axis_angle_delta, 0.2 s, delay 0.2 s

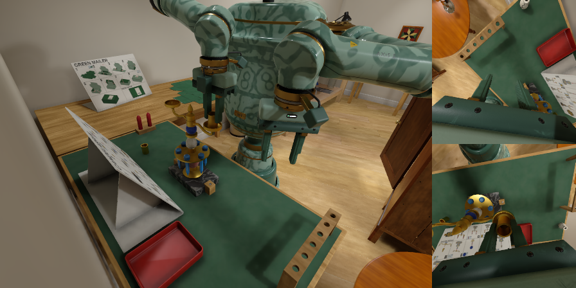R 398 105 300, 0 0 -100, -8 100 0, 29. L 402 319 282, 0 0 -100, 64 -77 0, 50. Base. Camera 756 485 546, -59 -60 -54, -73 69 3

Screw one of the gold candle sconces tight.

right position: 0.0 0.0 0.0; rotation: -0.03 0.00 -1.00 4.1; gripper: 5.2
left position: 0.0 0.0 0.0
base: 0.0 0.0 0.0
